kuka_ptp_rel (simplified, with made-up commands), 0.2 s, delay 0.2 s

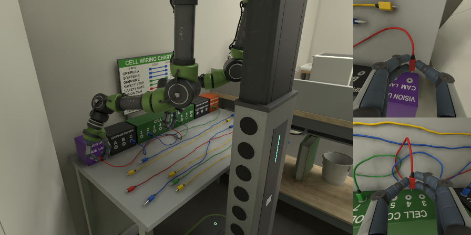R joints -40 3 79 -30 -98 -57, 397 -9 879, 3 11 -99, -14 98 10, 8, tips 0 -13 144, 12 12 146, -12 12 146. L joints 23 -6 88 -33 -68 -104, 396 405 876, 5 -11 -99, 1 99 -11, 8, tips 0 14 144, 12 -12 146, -12 -12 146. Torso joints 826. Base. Camera -431 776 1397, 65 -66 -38, -72 -70 -2

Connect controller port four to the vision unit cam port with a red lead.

R: PTP_REL {A1 0.12, A2 -0.16, A3 0.22, A4 0.02, A5 0.07, A6 -0.11}
R: GRIP(0.0)
L: PTP_REL {A1 -0.19, A2 -0.12, A3 0.23, A4 -0.09, A5 -0.16, A6 0.14}
L: GRIP(0.0)
SET_base({forward 0.0, left -0.4, turn_left 0.00})
